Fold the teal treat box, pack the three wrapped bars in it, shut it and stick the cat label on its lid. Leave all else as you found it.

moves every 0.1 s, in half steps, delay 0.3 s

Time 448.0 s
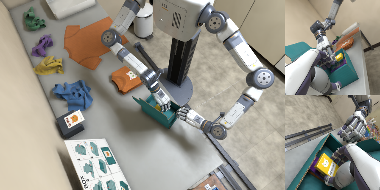C564 R524777370491599490579501438043t515518624i521576626m504575626r488573621l472572609e454720449 L554770351455582535565557450050t515485624i522421626m504421625r488421621l472418609e638710373

Rt500497500i500503500m500504500r500504500l500504500
Rt500496500i500505500m500505500r500506500l500506500
Rt500492500i500508500m500509500r500511500l501511500
Rt500494500i500506500m500506499
Rt500497500i500503500
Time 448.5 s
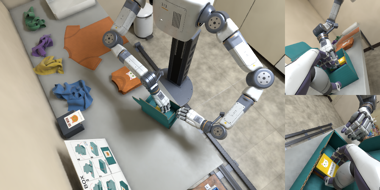C564 R524780370491599489579500438050t515514625i521579626m504579626r488576621l472576609e455722450 L555770351455582535565557450050t515485624i522421626m504421625r488421621l472418609e638710373

Rl500504500
hold
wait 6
R500456500
R500416500e480456488
R500420500
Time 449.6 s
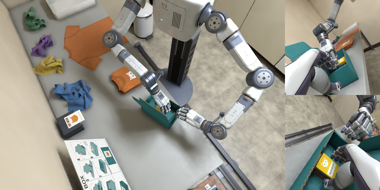C564 R524780370491599489579500438061t515509625i521585626m504585625r488585621l473587609e455722450 L554770351455582535565557450050t515485624i522421626m504421625r488421621l472418609e638710373

R494448504t500506500i500495500m500494500r500494501l500495500
R462470523502504492500t500512500i500489500m500488500r500488501l500488500
R425482545504508482500t500512500i500488500m500488500r500488500
R405490557506510478500t500506500i500493500m500497500r500495500
R405490559506510480500t500508498i500495499m500498499r500495500l500495500
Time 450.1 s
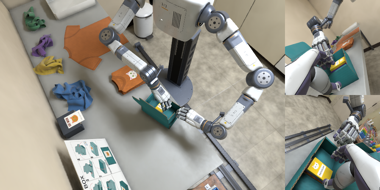C564 R523764371492599489579500438055t515512625i521582626m504581625r488582622l473583610e448714451 L555770351455582535565557450050t515485624i522421626m504421625r488421621l472418609e638710373

R409490557504510480500t500503500i500496500m500496500r500497500
R409490555504510480500t500503500i500497500m500499500e449494595
R407492553506510480500t501515496i500490498m501496499e457492593
R405494545506512478500t500505499i500497499m500498500e469496586
R408502509504514476500t500496501i500502501
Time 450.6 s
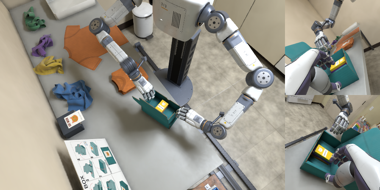C564 R499761386510599493571488431031t515524624i521570625m504571625r488570622l472572609e431715476 L554770351455582535565557450050t515485624i522421626m504421625r488421621l472418609e638710373

R416510467502516474500m500500501
R427516433500516476500
R441518423500516480500i500501500
R465512449500510488500
R488504484
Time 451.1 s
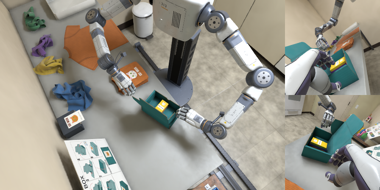C564 R476761388531595494558476422029t515525624i521568626m504569625r488570622l472572609e429718486 L554770352455582535565557450050t515485624i522421626m504421625r488421621l472418609e638710373

R500500500
hold
hold
hold
hold
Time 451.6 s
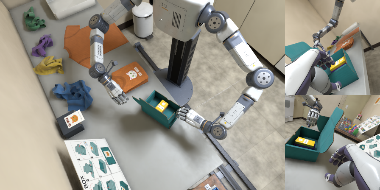C564 R470763379537592492551472419030t515524624i521569626m504569625r488570622l472572609e432720482 L554770352455582535565557450050t515485624i522421626m504421625r488421621l472418609e638710373

R500500498
hold
hold
R500500500
hold
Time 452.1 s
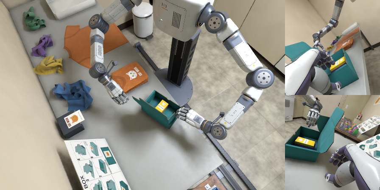C564 R470763379537593492551472419030t515524624i521569626m504569625r488570622l472572609e432720482 L554770351455582535565557450050t515485624i522421626m504421625r488421621l472418609e638710373

L500506500
L500516500
R512504492500504498500 L500522500
R532512478502508494500e508504484 L498524498
R548516475504510494500 L500530498
R552514481502512496500 L504538496
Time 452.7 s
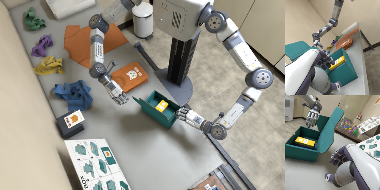C564 R471763378537592491550472418030t515524624i521569626m504569625r488570622l472572609e432721481 L554773351455582535565557450050t515485624i522421626m504421625r488421621l472418609e637711373

R554510501500512500500 L506534498
R550508525498510506500 Lm500505500
R545506537492510510500 L500524502i499506499m500508500
R549504541488512514500 Li499508499m500510500
R557500535484512516500i501501500 Li499509500m500512501
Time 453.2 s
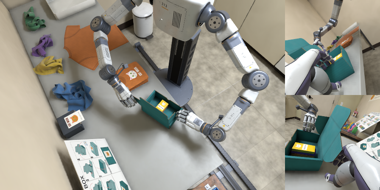C564 R484766377537592488542472413030t515524624i521569626m504569625r488570622l472572609e433721480 L555777350452580536563559450056t515485624i522415626m504413625r488420621l472418609e634715373

R564494517480512516500e520546526 Li499510500m500512500
R564492501478512516500e548580521 Li500511500m500514499
R560492483480512518500i501503500e564586505 Li500511500m500516498
R557490467482514518500i501503500e568576485 Li500511500m500517498
R553492455484514514500t502505500e567560467 Li500510500m500516497
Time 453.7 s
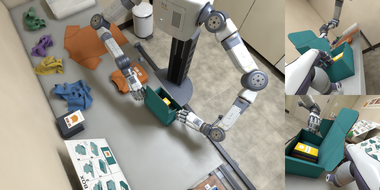C564 R498765384522593469536463414031t515523625i521567625m504569625r488570622l472572609e435729489 L555777351453580536563560450055t515486624i521417625m504414626r488420621l472418609e634715372

R539496445488512512500e559542461 Li500510500m500516497
R517500436494510508500t503504499i500499500 Lm500517497
R497504436498508504500t503503499 Lm499518496
R485508444500506504500 Li500510501m499518496
R481510456 Lm499519496
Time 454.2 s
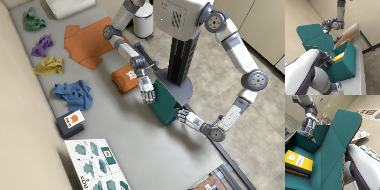C564 R508763372508589456532456416030t514525625i522570625m504569625r488570622l472572609e450742481 L555777351453580537562560450052t515486624i521420625m505416626r488420621l472418609e634715372

R486506474t501500500 Lm500520495
R498502498t500499500 L502526498i501511500
R519494534t499498501 Lm500520494
R533484563t499495501i500503500m500503500r500503500l500503500 Lm500520494
R535468571t499494500 Lm499521493
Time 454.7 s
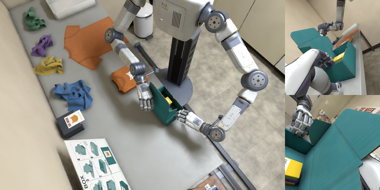C564 R505764364505589456530456415028t516526624i521569625m504569625r488570622l472572609e452741476 L554777351453580537562560450052t515486624i521420626m504417626r488420621l472418609e634715372

R529456564
R523444556t500497500
R517444542t500499500 Li499502499m501518497
R508466522t500501500 Li500494500
Li500491500m501513498
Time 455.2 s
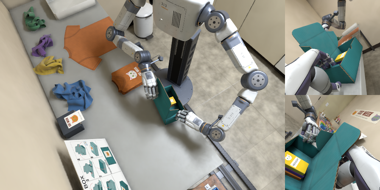C564 R513754382505589455530456415037t515520624i522572625m504572625r488573622l472575609e452745485 L554777351452580536562560449044t515486624i522430626m503422622r488419621l472418609e634715372

R500500496 Lm500503500
Rt500501500 Li500496500m500500501l500501500
Lm500498502
Rt501501500i500501500 Lm500495502
Rt517508500i500512501m500506502r500501500 Lm500489503
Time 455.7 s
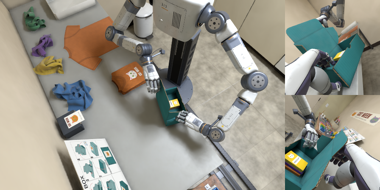C564 R514749385505590456530456415037t515521624i522572625m504572625r488573622l472575609e451745485 L555780351454582535564558449041t515485624i521422625m504436622r488420621l472417609e634715373

R500502500t542528491i502537496m500520503r499513502l498505499 Lm500488502
Rt550548476i504558481m500556495r497536499l495515498 Lm500491501
Rt532561460i504553473m500569478r496552488l491534488 Lm500495500l500502500
Rt500558457i503528482m500553474r497548480l491536482
Rt485538470i501510491r498534479l494526483 Ll500501500
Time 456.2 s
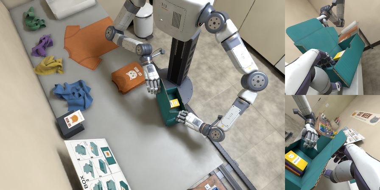C564 R514749385505590456530456415044t557546617i524611621m504599629r486590624l470581609e451745485 L555780351455582535564557449049t514486624i521421626m504423625r488420622l472417609e634715373

Rt483519485i501505494m500508492r499517486 Lt503499501r498502500
Rt490507496r499508492l498507492 Lt503498501l500499500
Rt497502500l499505495 Lt504498501r498502500
Rt501499502 Lt504498500r499503500
hold
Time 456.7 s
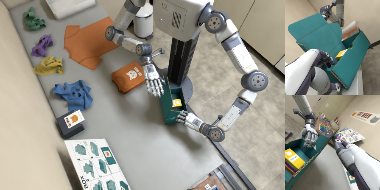C564 R514749385505590456530456415027t554606572i527642598m504653603r483644599l461620588e451745485 L555780351455582535564557449051t513487625i521421626m504421625r488419622l472419609e634715372

R498500500t502498502 L500500500500500500500t504498500
R478500504e478486512 L500496500492508498500l501499500
R452502507502498498500t502499501 L498490498480518498500r500502499l501503500
R430512507506494494500t501500500 L498488498474522496500t501492499i500504500m500502500l500506500
R418520505510488492500 L498492500474524496500t500485498i499508499m500504500r500502500l500504500
R410526501512484490500 L500496500474526496500t500480496i499512498m500507499r500502500
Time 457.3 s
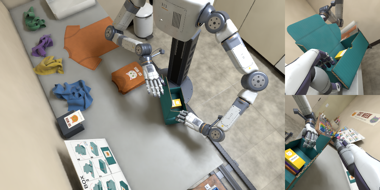C564 R511749386505590456530457415029t555604575i527643597m504653602r482645597l460623585e447742488 L555779351457584533562554444050t516486625i521421626m504421625r487421622l473418609e634714372

R406530499516482486500t501500499 L500498500474526496500t500486497m500506499l500504500
R406530499516484484500 L500500500474524496500t499507501i500498501m500502500r500503500l500502500
R402530497516484486500t500500499e470454512 L498502502474524496500t499511503i501496502m500501501r500504500l500503500
R404530499518482486500t499500500e490484502 L500502502474524496500t499509502m500501501r500504500l500501500
R408530499518482484500 L500502500474526498500
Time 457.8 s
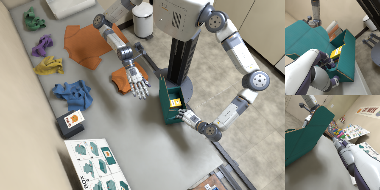C564 R488756387518593468538463415029t556604574i527643597m504653602r482645597l460623585e430723495 L555778350467592520548535419022t516468622i520433624m504428624r487423621l473425609e633710369

R408530497516482484500 L500502500474526496500
R414528497514482486500 L498502500474526496500
R446518499508488492500 L500504500474524496500
R480506500 L500504502476524496500
R498500502502498500500 L500500502484516498500
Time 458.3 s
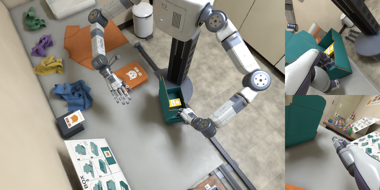C564 R463764387534593486547471417029t555604574i527643597m504653602r482645597l460623585e430722492 L555779349473596504528511405035t515478624i521428626m504429625r487428621l472426609e632708368

hold
hold
R502502498 Lt500495500i500507500m500505500r500504500l500505500
hold
Lt500495500i500507499m500505500r500504500l500505500
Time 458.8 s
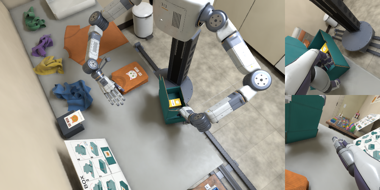C564 R458765387537592491549472418029t555604574i527643597m504653602r482645597l460623585e430722490 L555779349475597493514497401035t515478624i521428626m504429625r487428621l472426609e632707368

Lt500496500i500507499m500505500r500504500l500505500
Lt500496500i500506500m500505500r500504500l500505500
Lt500496500m500505500r500504500l500505500
Lt500496500i500499500m500505500r500504500l500505500
Lt500496500m500505500r500504500l500505500
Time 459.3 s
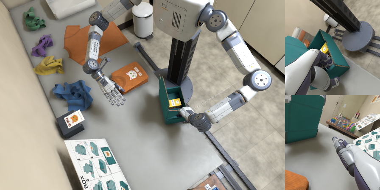C564 R459765387537592491549472418029t555604574i527643597m504653602r482645597l460623585e430722490 L555779349475597493514497401020t515472624i521438625m504436625r487434621l472434609e632707368

Lt500496500m500501500r500504500
Lt500496500r500504500
Lt500499500i500502500m500502499r500506500l500503500
Lt500495498i499505499m500504499r500505500l500503500
Lt501488496i499508498m500506498r500502499
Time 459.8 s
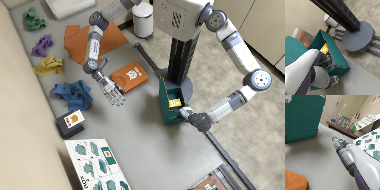C564 R459765387537592491549472418029t555604574i527643597m504653602r482645597l460623585e430722490 L555779349475597493514497401011t515466624i521438626m504440626r487440621l472441609e632707368

Lt502482493i499509496m500506497r501503499
Li500507497
Li500508498m500507498l500502500
L500500500t501484494
Ll501502500
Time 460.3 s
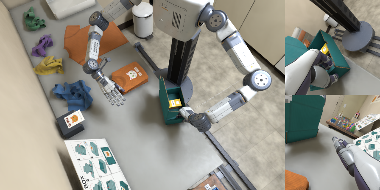C564 R458765387537592491549472418029t555604574i527643597m504653602r482645597l460623585e430722490 L555779349475597493514497401005t516463623i521443624m504443625r487443622l472444609e632707368

Lr500503499
Lt501485494i499506497m501505497
Lt501486495
Lt501487496i500505498
Lt501485495i500506498
Lt501484494i500507498m500506498
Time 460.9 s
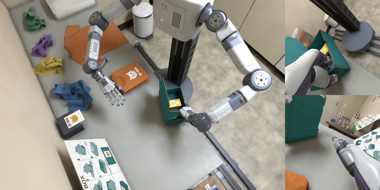C564 R458765387537592491549472418029t555604574i527643597m504653602r482645597l460623585e430722490 L555779349475597493514497401005t516463624i520443624m504443625r487444622l472445610e632707368

Lt501482493i500508497r500503499l500502499
hold
Lt501483494
Lt501484494i499507498
hold
Lt501485495i499506498l501501500
Lt501486495
L500502498t500487496i500505498
Lt500488496m500505498
hold
Li500504499l500501500
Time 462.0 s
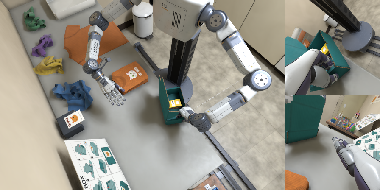C564 R459765387537592491549472418029t555604574i527643597m504653602r482645597l460623585e430722490 L555779349475597493514497401005t516463624i521443625m504443626r487444622l472445609e632707368

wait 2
Rt503499501i500499502
Rt518484510i498492509m500495505r500498502
Rt522456528i496481518m500484513r502490510l502497503
Rt502427543i495474520m500472518r503479517l505492509
Rt460412540i496475516m500463516r504474518l509486514
Rt441427521i498483509m500473510r503480511l509485513
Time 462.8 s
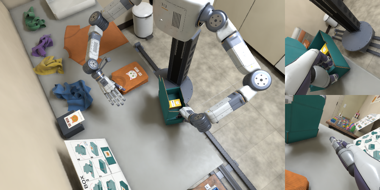C564 R459765387537592491549472418038t572587585i525635607m504646609r483642601l461622586e430722490 L555779349475597493514497401005t516463624i521443625m504443626r487444622l472445610e632707368

Rt454458505i499489505m500483504r502484507l506490508
Rt478481497r501489504l503496503
Rt492493498l501498501
Lt500489496
R508496486t498514501i500490501m500489500r500489500l501492504 Lt500490497
